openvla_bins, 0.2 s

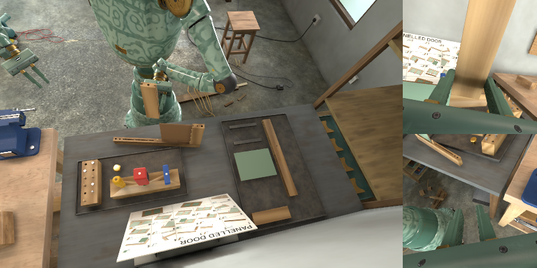R -647 -208 859, 49 70 52, -61 70 -37, 22. L -185 -102 809, -9 87 -49, -99 -12 -4, 49. Base. Camera 961, 11 -42 -90

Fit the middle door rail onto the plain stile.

128 128 128 128 128 128 51 116 141 155 148 121 115 91 128 128 128
